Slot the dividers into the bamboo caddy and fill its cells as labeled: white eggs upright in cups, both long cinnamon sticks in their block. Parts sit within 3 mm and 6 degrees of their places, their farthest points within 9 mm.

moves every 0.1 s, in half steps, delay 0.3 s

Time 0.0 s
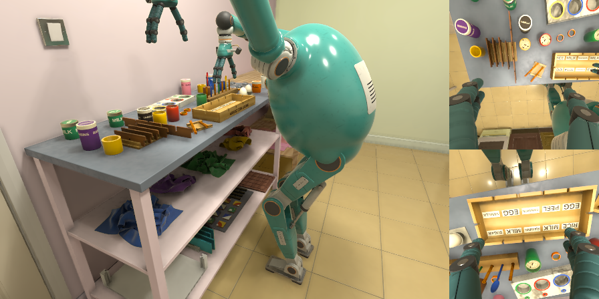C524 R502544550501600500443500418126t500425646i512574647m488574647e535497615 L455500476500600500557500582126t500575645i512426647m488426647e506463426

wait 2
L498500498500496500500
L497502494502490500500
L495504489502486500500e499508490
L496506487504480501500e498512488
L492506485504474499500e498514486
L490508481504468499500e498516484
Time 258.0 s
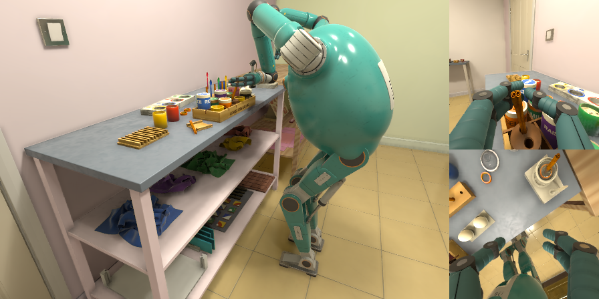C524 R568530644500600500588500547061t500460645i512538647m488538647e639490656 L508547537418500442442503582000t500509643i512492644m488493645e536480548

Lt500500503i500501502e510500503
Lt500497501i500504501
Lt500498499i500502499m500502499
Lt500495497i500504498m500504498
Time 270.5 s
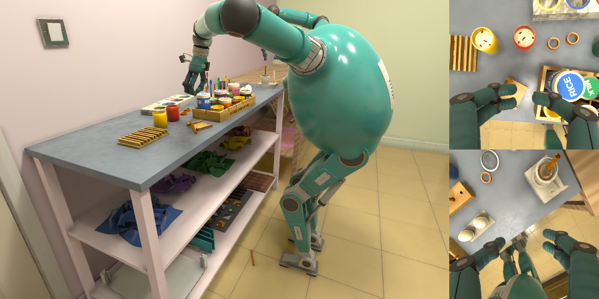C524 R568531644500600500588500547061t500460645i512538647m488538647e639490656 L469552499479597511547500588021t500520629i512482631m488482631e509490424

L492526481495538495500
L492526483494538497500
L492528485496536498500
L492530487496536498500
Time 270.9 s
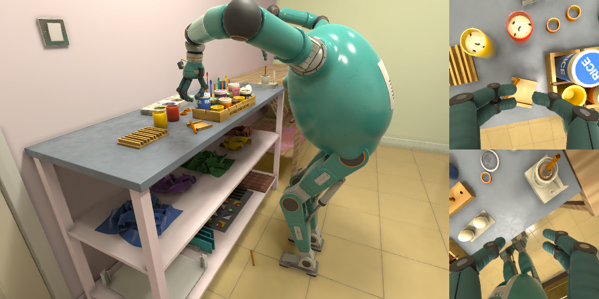C524 R568530644500600500588500547061t500460645i512538647m488538647e639490656 L468557494488599512570500572021t500520630i512481631m488482631e510492422

L493530489496536498500
L495532491498536500500
L497528496498528500500
L498518498498518500500
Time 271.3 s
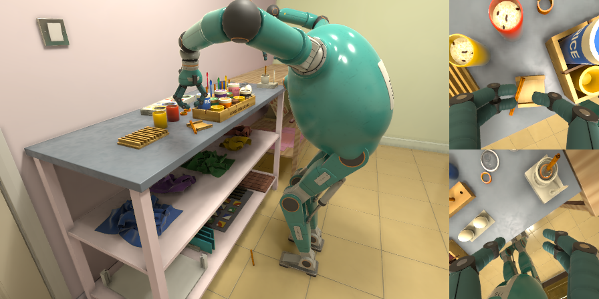C524 R568530644500600500588500547061t500460645i512538647m488538647e639490656 L466563490493599512587500549021t500520630i512481631m488482631e510493422

L500510500500512500500
hold
hold
hold
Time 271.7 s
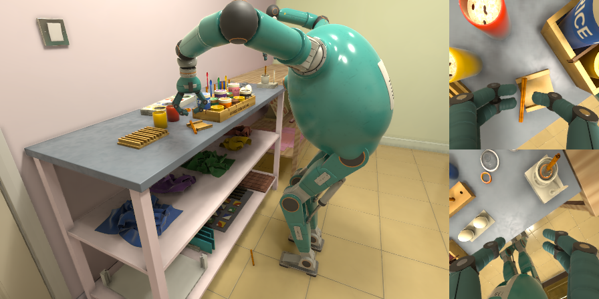C524 R568530644500600500588500547061t500460645i512538647m488538647e639490656 L465568489496599511595500531021t500520630i512481631m488482631e508493423

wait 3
L500506500500498500500e499492504
L500514500500496500500
L498522502
L500530500
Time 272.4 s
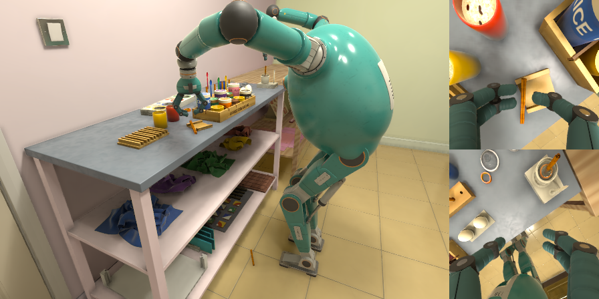C524 R568530644500600500588500547061t500460645i512538647m488538647e639490656 L465569489497599511596500528021t500520630i512481631m488482631e508493423

L500528500
L500524498
L500516500
L500510500
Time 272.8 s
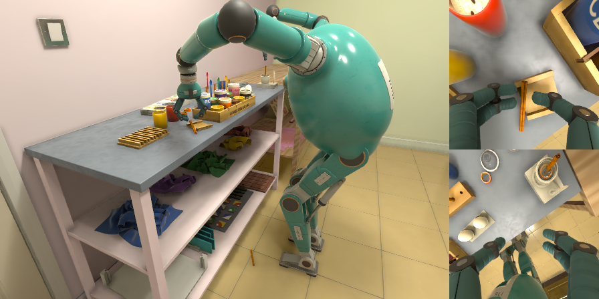C524 R568531644500600500588500547061t500460645i512538647m488538647e639490656 L465574489496599511596500529021t500520630i512481631m488482631e507493424

hold
hold
hold
Lt500495500i500505500m500505500
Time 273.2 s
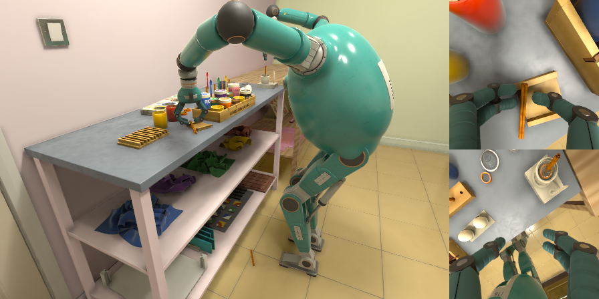C524 R568531644500600500588500547061t500460645i512538647m488538647e639490656 L465578489496599511596500529021t500520630i512481631m488482631e506493425

hold
Lt500495500i500505500m500505500
Lt500496500i500505500m500505500
Li500505500m500505500
Lt500497500i500505500m500505500
Lt500496500i500505500m500505500
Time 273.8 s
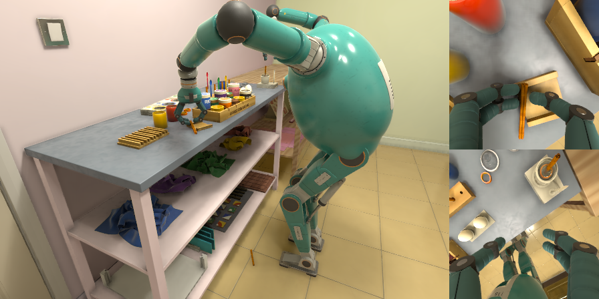C524 R568531644500600500588500547061t500460645i512538647m488538647e639490656 L465578489496599511596500529013t500516630i512485631m488486631e506493425

Lt500496500i500505500m500505500
Lt500499499i500501499m500501499
Lt500497497i500502498m500503498
Lt500496496i500503497m500503497
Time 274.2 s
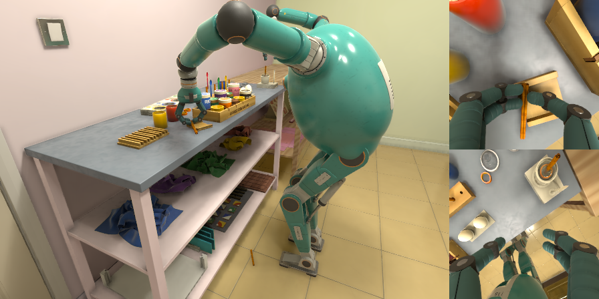C524 R568531644500600500588500547061t500460645i512538647m488538647e639490656 L465578489496599511596500529005t500513630i512491631m488491631e506493425

hold
Lt500495497i500504498m500504498
hold
hold
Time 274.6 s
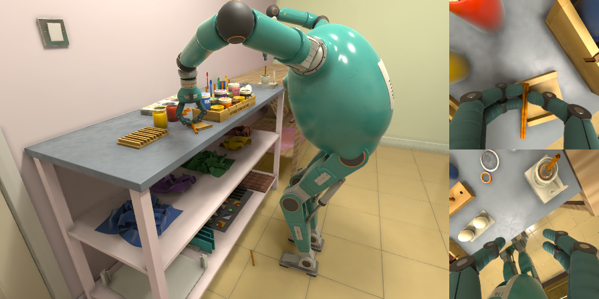C524 R568531644500600500588500547061t500460645i512538647m488538647e639490656 L465578489496599511596500529005t500513630i512491631m488491631e506493425

L500488500500496500500
L500476500500492500500
L502466502502482500500
L502462502502472500500
L504460502502466502500
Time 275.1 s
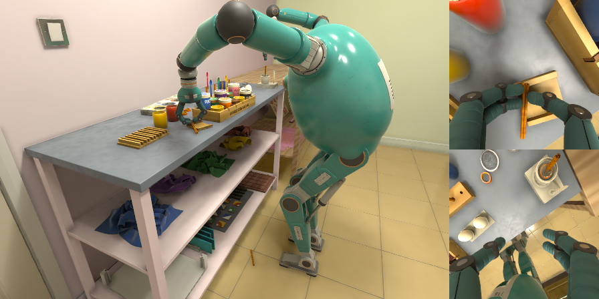C524 R568531644500600500588500547061t500460645i512538647m488538647e639490656 L465577489496599511595500530005t500513630i512491631m488491631e506493425

L503460506502464502500
L505462509504464502500
L505462511506464503500
L506462513505464505500
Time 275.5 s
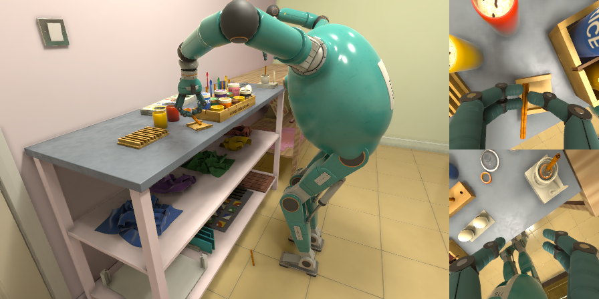C524 R568531644500600500588500547061t500460645i512538647m488538647e639490656 L465569490493599512588500548005t500513630i512491631m488491631e509493423

L508464515503464504500
L508466519505464505500
L505466521505464507500
L507468523505466509500
